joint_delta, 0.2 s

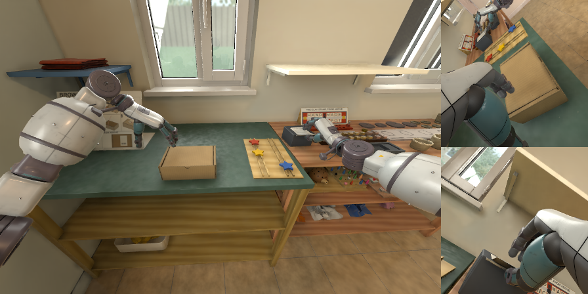R joints 89 70 -61 95 -34 -21 111, 931 -479 96, 82 4 -57, 57 4 82, 22, tips 21 36 153, 30 78 155, 6 80 154. L joints 96 37 -30 89 83 -97 -50, 819 230 121, 15 5 -99, -10 99 3, 116, tips 22 10 153, 30 -126 154, 6 -126 154. Torso joints 275. Base. Head -3 33. Camera 269 -5 444, 84 -5 -54, -5 -100 0

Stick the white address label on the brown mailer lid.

R494501504502493499505492t500504500i500494500m500496500 L500500500500500500500501t500500500m500500500 E500501
